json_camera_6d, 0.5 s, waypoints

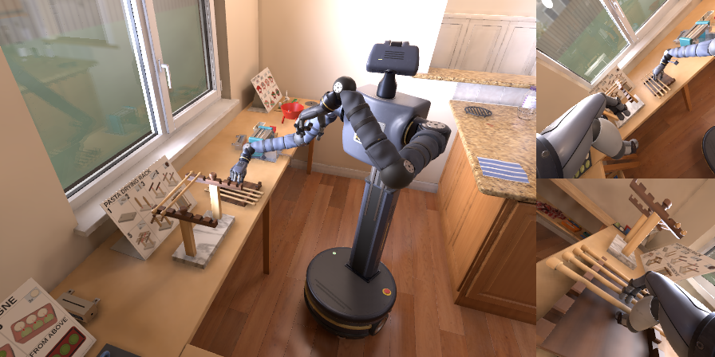R -162 41 1778, -14 95 27, -39 20 -90, 21, tips 15 28 125, 24 65 126, 7 65 125, -10 40 66, -21 39 60. L 154 -159 1175, -1 83 56, 88 27 -39, 45, tips 15 -17 124, 24 -77 125, 6 -77 125, -10 -40 66, -21 -39 59. Base. Camera 1059, 0 -83 -56
{"right": {"position": [-0.162, 0.041, 1.778], "rotation": [0.910, 0.235, -0.340, -0.388, 0.199, -0.900], "gripper": 0.021, "thumb": [0.015, 0.028, 0.125], "index": [0.024, 0.065, 0.126], "middle": [0.007, 0.065, 0.125], "ring": [-0.010, 0.040, 0.066], "little": [-0.021, 0.039, 0.060]}, "left": {"position": [0.154, -0.159, 1.175], "rotation": [0.474, -0.489, 0.732, 0.881, 0.268, -0.391], "gripper": 0.045, "thumb": [0.015, -0.017, 0.124], "index": [0.024, -0.077, 0.125], "middle": [0.006, -0.077, 0.125], "ring": [-0.010, -0.040, 0.066], "little": [-0.021, -0.039, 0.059]}, "base": [0.000, 0.000, 0.000]}

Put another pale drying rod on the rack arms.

{"right": {"position": [-0.162, 0.041, 1.778], "rotation": [0.911, 0.235, -0.340, -0.388, 0.199, -0.900], "gripper": 0.000, "thumb": [0.015, 0.037, 0.125], "index": [0.024, 0.054, 0.126], "middle": [0.007, 0.054, 0.125], "ring": [-0.010, 0.040, 0.066], "little": [-0.021, 0.039, 0.060]}, "left": {"position": [0.154, -0.159, 1.175], "rotation": [0.474, -0.490, 0.732, 0.881, 0.268, -0.391], "gripper": 0.046, "thumb": [0.015, -0.016, 0.124], "index": [0.024, -0.077, 0.126], "middle": [0.006, -0.077, 0.125], "ring": [-0.010, -0.040, 0.066], "little": [-0.021, -0.039, 0.059]}, "base": [0.000, 0.000, 0.000]}
